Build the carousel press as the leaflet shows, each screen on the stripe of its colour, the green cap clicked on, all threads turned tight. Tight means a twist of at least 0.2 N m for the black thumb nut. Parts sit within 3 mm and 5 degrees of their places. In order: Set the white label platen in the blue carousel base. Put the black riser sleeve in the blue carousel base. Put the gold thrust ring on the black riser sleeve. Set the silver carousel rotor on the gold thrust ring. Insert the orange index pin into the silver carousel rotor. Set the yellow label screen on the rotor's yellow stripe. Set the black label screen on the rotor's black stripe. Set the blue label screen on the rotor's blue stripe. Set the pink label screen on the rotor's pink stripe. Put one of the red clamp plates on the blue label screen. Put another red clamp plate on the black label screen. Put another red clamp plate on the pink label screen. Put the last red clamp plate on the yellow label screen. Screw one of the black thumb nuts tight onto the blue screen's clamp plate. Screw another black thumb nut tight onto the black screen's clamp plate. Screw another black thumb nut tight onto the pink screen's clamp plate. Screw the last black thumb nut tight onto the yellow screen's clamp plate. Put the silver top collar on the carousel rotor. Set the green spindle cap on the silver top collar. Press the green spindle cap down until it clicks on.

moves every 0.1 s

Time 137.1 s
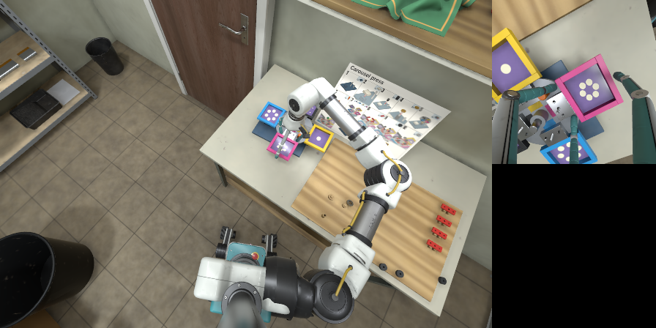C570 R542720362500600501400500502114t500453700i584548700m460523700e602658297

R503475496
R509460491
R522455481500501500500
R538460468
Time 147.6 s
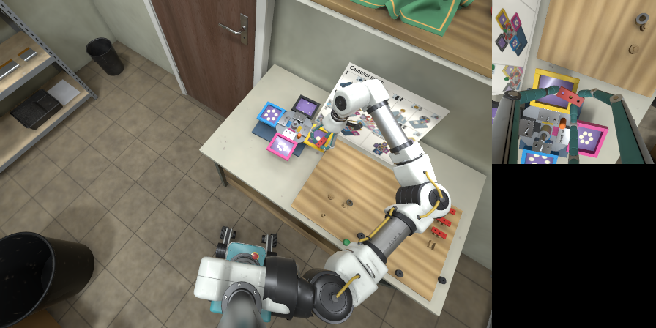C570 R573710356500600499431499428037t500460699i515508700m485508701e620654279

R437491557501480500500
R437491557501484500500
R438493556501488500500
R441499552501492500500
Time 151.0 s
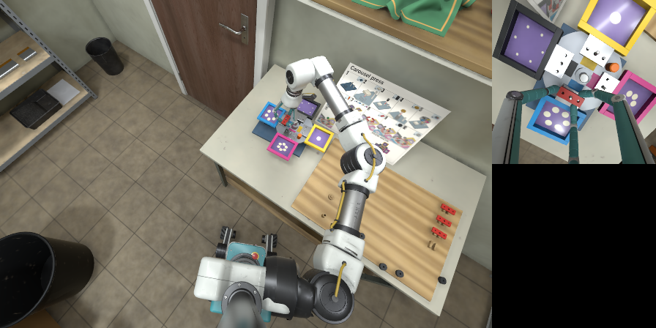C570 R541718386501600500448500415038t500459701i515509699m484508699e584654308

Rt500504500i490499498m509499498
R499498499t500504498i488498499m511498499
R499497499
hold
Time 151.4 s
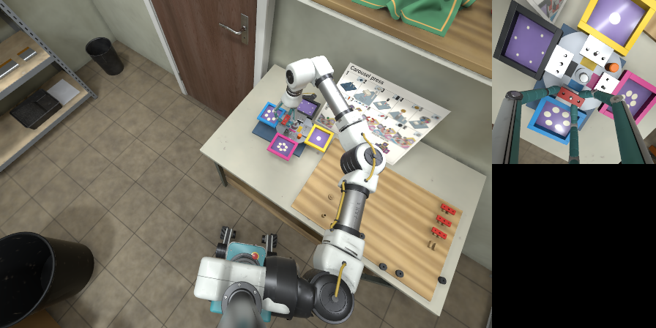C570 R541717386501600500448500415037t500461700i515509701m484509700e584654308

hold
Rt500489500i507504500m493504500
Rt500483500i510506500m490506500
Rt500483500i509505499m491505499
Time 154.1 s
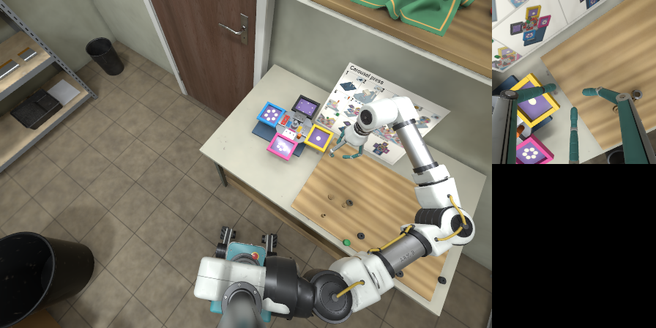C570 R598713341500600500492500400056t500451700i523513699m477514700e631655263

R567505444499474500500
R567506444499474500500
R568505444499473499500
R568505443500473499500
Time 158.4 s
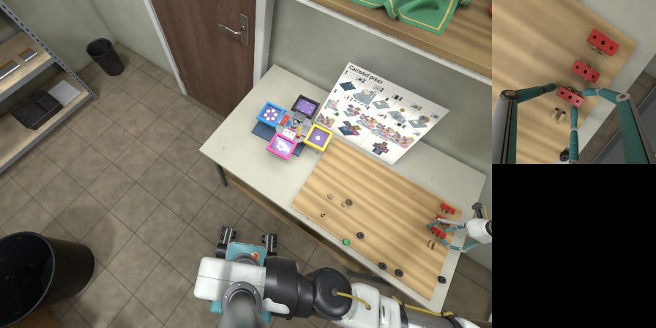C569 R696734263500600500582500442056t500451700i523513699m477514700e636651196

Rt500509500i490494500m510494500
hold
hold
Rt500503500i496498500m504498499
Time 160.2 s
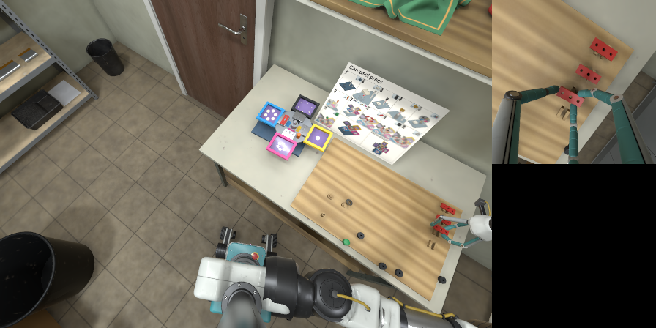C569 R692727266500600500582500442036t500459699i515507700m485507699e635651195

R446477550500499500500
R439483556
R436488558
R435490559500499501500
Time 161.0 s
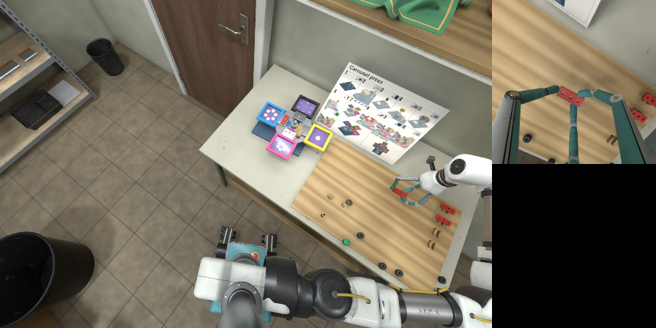C569 R653719303500600500583500444036t500459699i515507700m485507699e639653215

R435490559500499500500e500504558
R435490559501498500500e497503561
R435490559e494500561
R435490559
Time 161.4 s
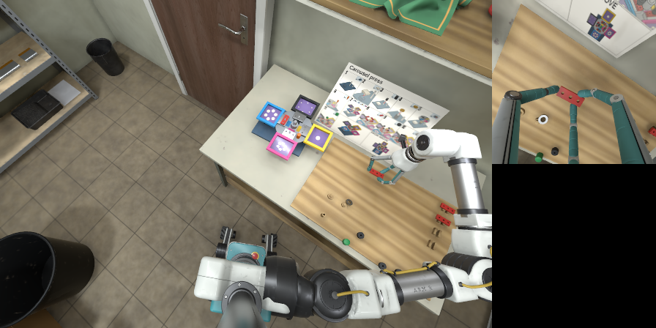C569 R635717320500600500584500445036t500459699i515507700m485507699e639655235

R436490559501499500500
R435490559
R435491558500498500500
R435491559
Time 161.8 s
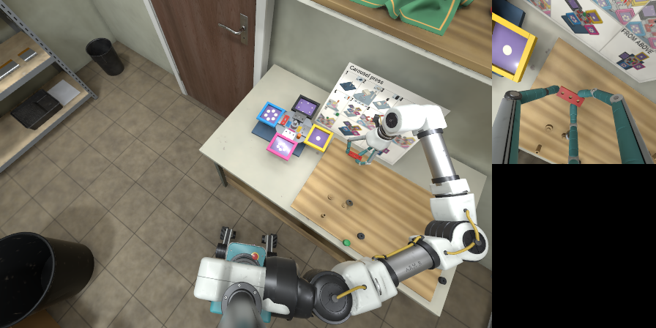C569 R611713342500600500585500447036t500459699i515507700m485507699e633654256

R436491559
R436490559501499500500
R435490559501498500500
R435490559
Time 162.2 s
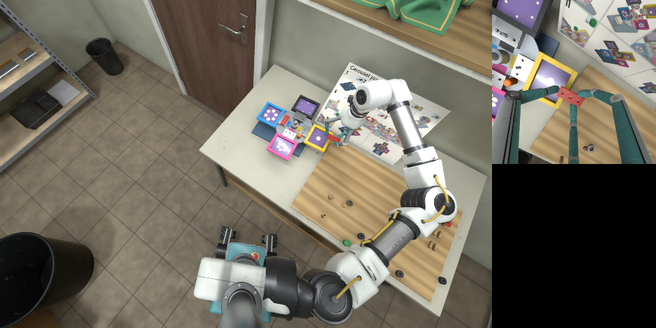C570 R590711361500600500585500448036t500459699i515507700m485507699e620653279

R435491559
R436492558
R439497554
R445503549
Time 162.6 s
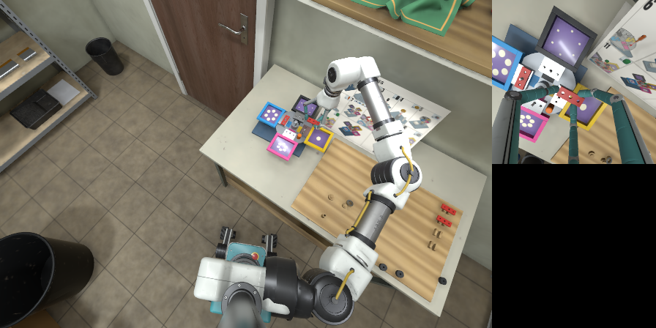C570 R572708378500600499586500449036t500459699i515507700m485507699e600650298

R460509535
R476513521
R489511509
hold
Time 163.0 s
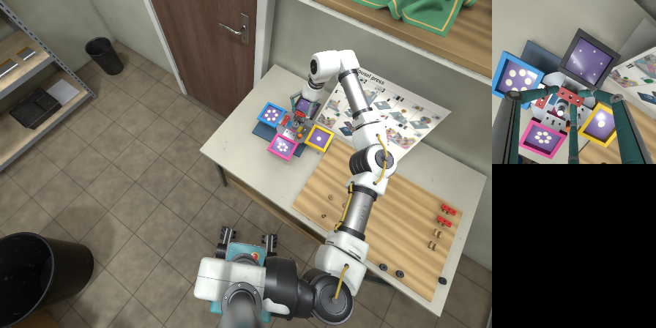C570 R560712389500600500586500449036t500459699i515507700m485507699e589651305

hold
hold
hold
hold
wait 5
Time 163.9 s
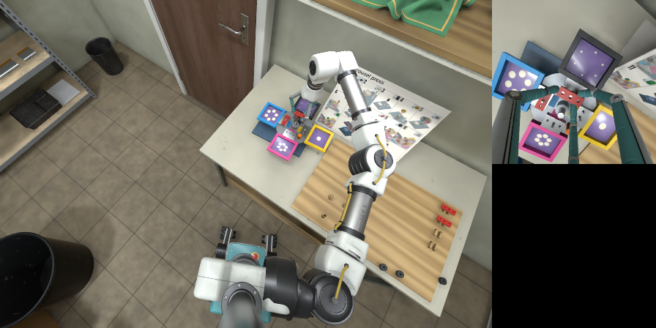C570 R560713390500600500586500449036t500459699i515507700m485507699e589651306

hold
hold
R499498498
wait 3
R499499499
R500500499
R501500500
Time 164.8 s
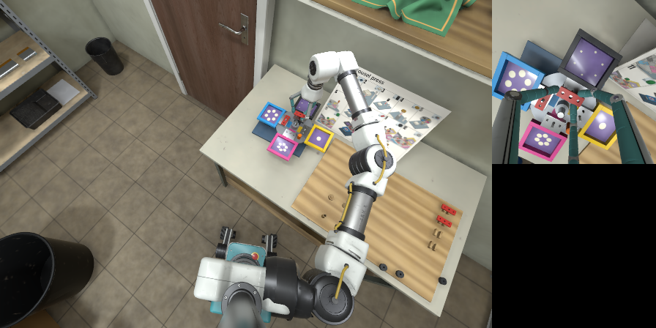C570 R560713390500600500586500449036t500459699i515507700m485507699e589651306

R502501500
R502501500500501500500
R501502500
R500503499
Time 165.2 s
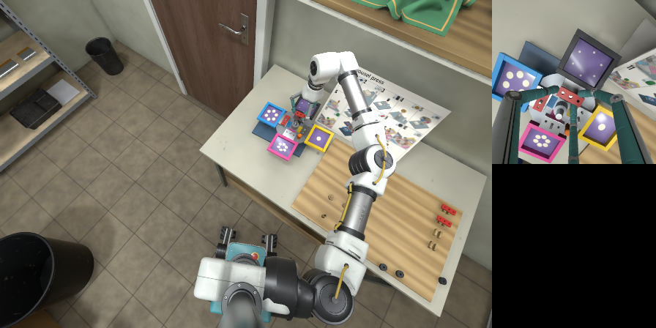C570 R560714390500600500586500449036t500459699i515507700m485507699e589651306

R499504499
R498505499
R499505499
R499505499
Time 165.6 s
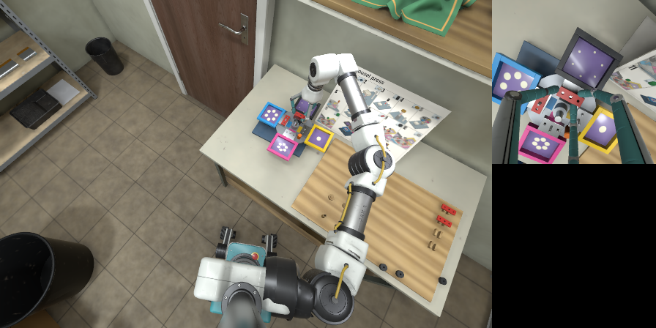C570 R561716390500600500585500448036t500459699i515507700m485507699e589652306

R499504499
R499504499
hold
hold
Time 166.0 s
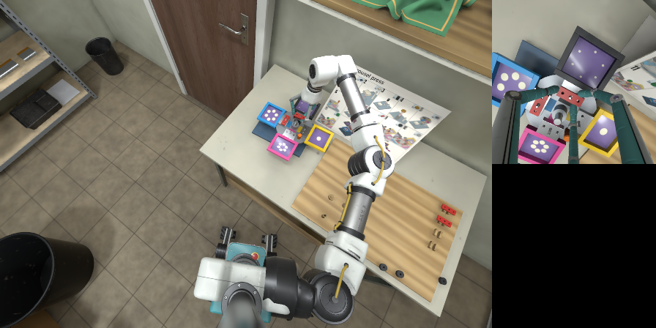C570 R561717391500600500585500448036t500459699i515507699m485507699e589653306

Rt500501500i497502500m503501500
Ri495503500m504502501
Rt500502500i494504500m505502501
Rt500503500i491503499m507501500
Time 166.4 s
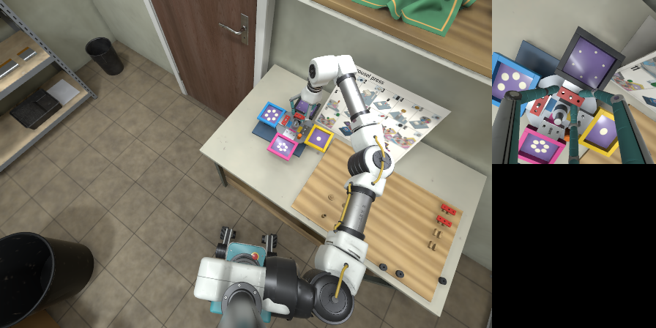C570 R561717391500600500586500448038t500459700i516509700m485509700e589653306

Rt500504500i489500498m509500499
R500499498i487497496m510499497
hold
hold
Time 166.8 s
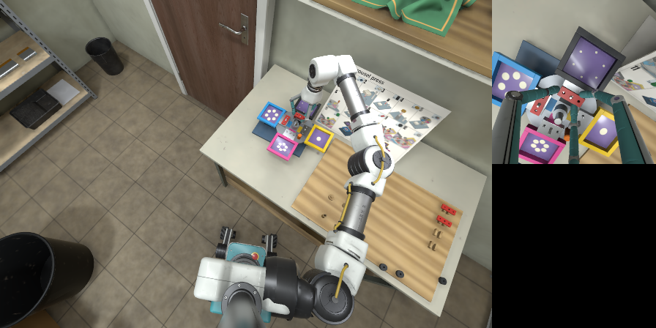C570 R561717391500600500586500448038t500460700i515510700m485509700e589653306

hold
R499498499t500485500i510506500m490506500
Rt500483500
Rt500484500i511506500m489506500
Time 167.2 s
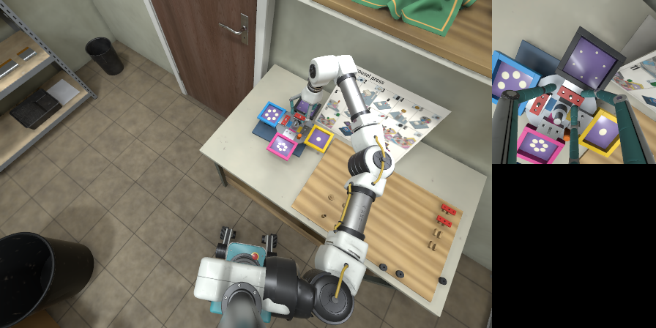C570 R561717390500600500585500448056t500448700i521514700m478513700e589653306

Rt500500499i507503500m497501500
Rt500506500i500499500m502499500
Rt500507500i497497500
Rm502499499
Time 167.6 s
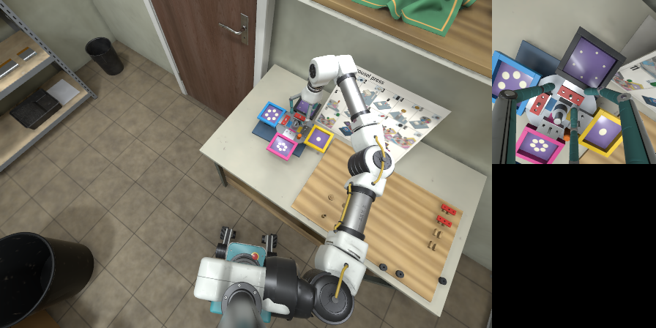C570 R561717390500600500585500448060t500448700i526516700m476514700e589653306

hold
hold
R500492497
R503485495
R515477486
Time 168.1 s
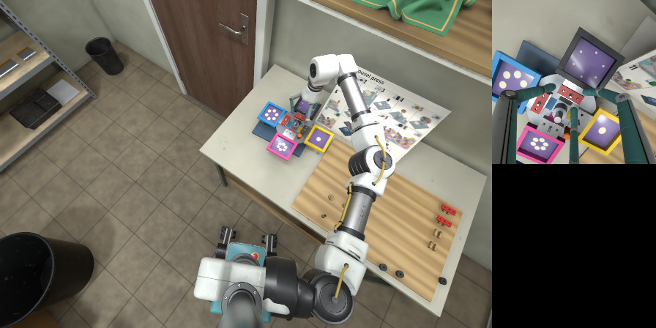C570 R561715390500600500585500448056t500450700i523514700m477513699e589652305

R529474474
R545481462
R555490453i500500499
R561499448
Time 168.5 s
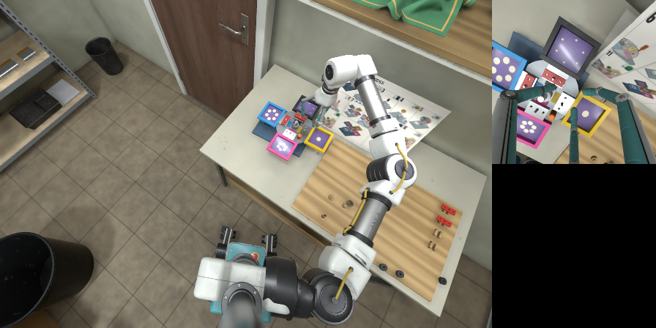C570 R574709380500600501586500448056t500450700i523514700m477514699e604651296

R563504446499501500500
R563505445e550504445
R562506446499501500500
R562505446
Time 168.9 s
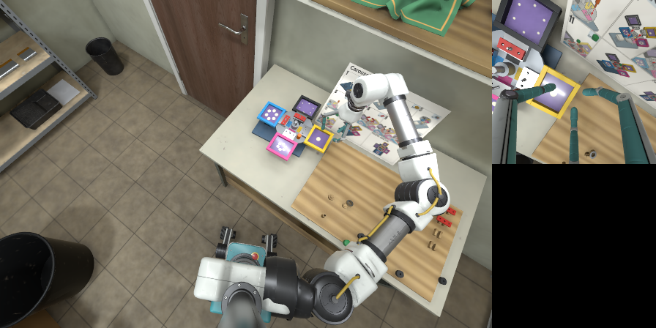C570 R594711363500600501585500447056t500450700i523514699m477514699e621652278

R562506446499501500500
R563506446
R563506446499502500500
R563506446
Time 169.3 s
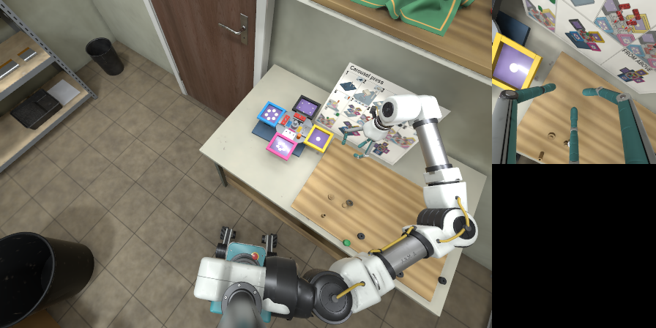C570 R616713346500600500584500447056t500450700i523514699m477514699e632654259

R563505447
R563505447500501500500
R563505446
R563506446500501499500
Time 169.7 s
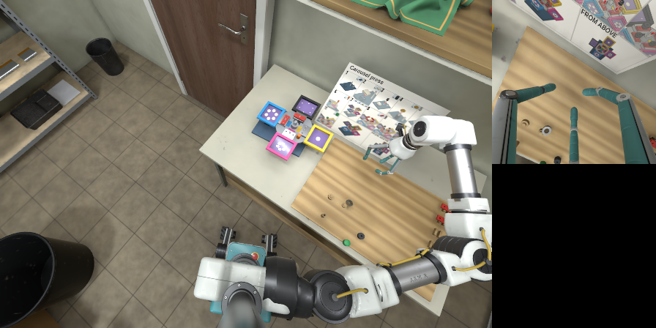C569 R637716329500600500584500445056t500450700i523514699m477514699e638655240

R563506446500502499500
R563506447
R563505446
R563505446
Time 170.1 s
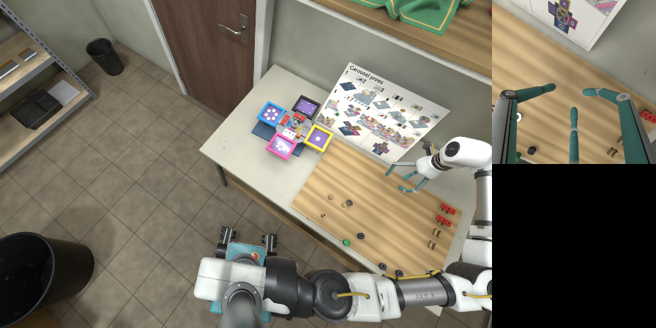C569 R658718312500600500583500444056t500450700i523514699m477514699e639654224

R563505446500501500500
R563506446
R563506446
R563506446500501499500
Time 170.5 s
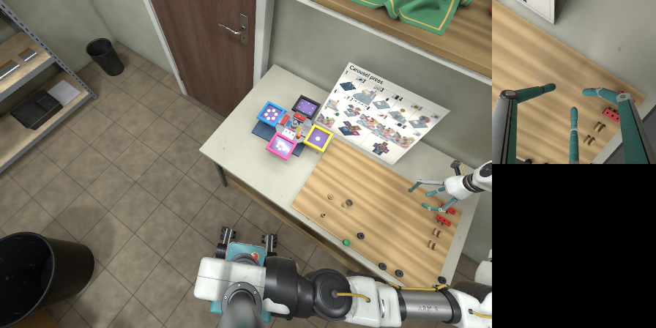C569 R679721295499600500582501443056t500450700i523514699m477514699e639653214

R562507448
R557511451
R549516457
R535518469
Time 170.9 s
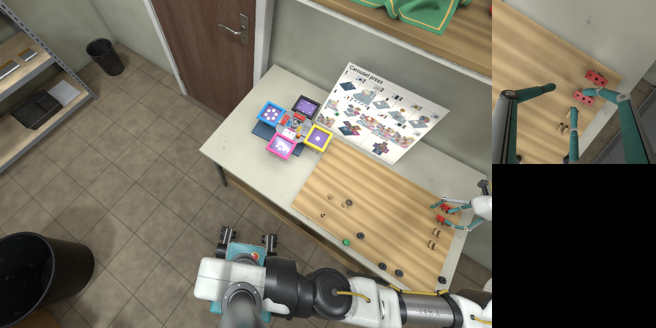C569 R699725279499600501582501443056t500450700i523514699m477514699e639653211

R520517481
R508511491
R502505496
hold
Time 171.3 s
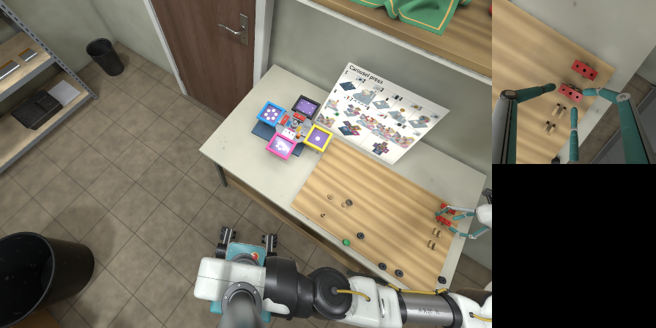C569 R705730274500600500582500443056t500450700i523514699m477514699e639653212

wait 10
R498498500
hold
hold
R498502501
R498506501500501500500
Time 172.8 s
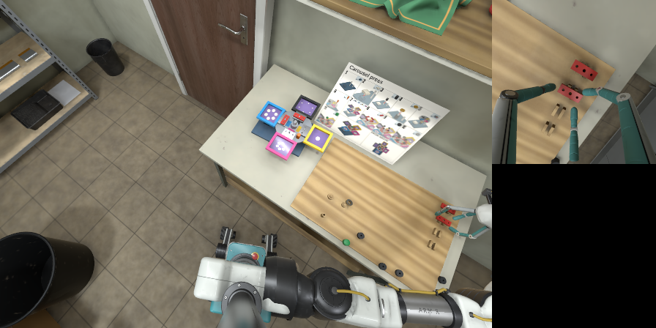C569 R705730275500600500582500443056t500450700i523514699m477514699e639654212

R498510501
R498510500
R498507499
hold
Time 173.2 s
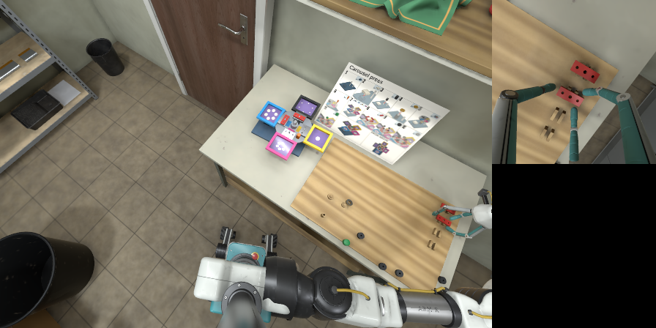C569 R705733275500600500581500442056t500450700i523514699m477514699e639654212

hold
hold
Rt500509500i491494500m510494500
hold
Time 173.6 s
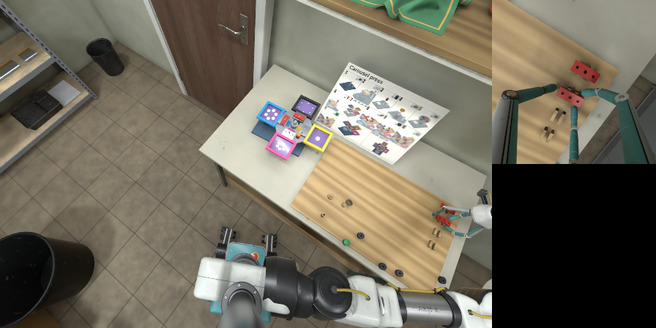C569 R705734275500600500581500442051t500453700i521512699m479512699e639654212

Rt500507500i492495500
Ri495498500m504498500
Rt500504499i493497499m506496499
Rt500505499i490496499m508495498
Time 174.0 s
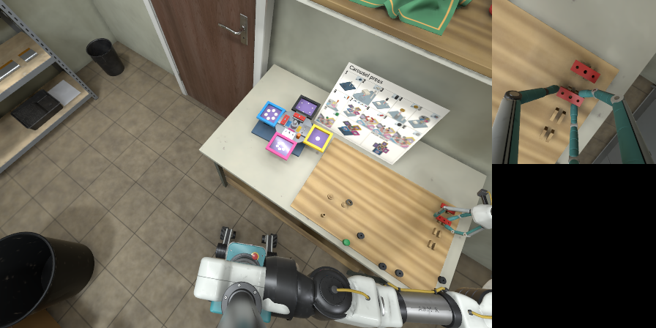C569 R705734275500600500581500442039t500459699i516509700m484509700e639654212

Rt500506499i488495498m510494497
Rt500506499i486494497m512493496
Rt500506500i486493495m515492495
Rt500506500m517492494
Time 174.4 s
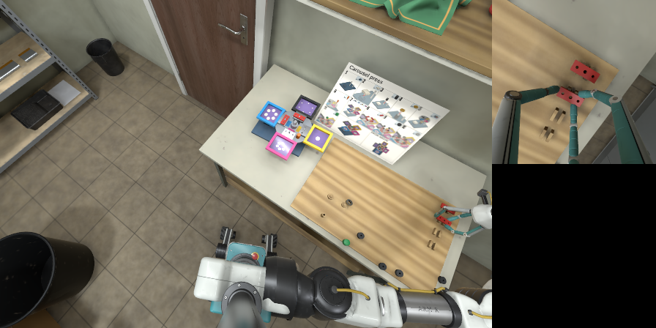C569 R705734275500600500581500442037t500460699i514508701m484508700e639654212

hold
hold
R498495500
R497491501
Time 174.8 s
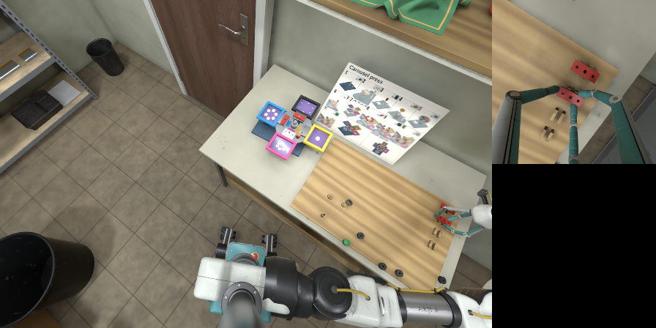C569 R705733275500600500581500442037t500460700i515508701m485508700e639654212

R492482503
R485475507
R469471517
R452471528
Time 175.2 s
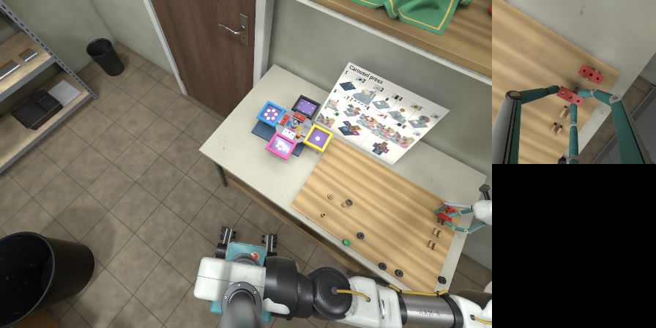C569 R699726279500600500581500442036t500460700i515507701m485508700e638653211

R438477537
R430482542
R426488543
R425490544500499501500
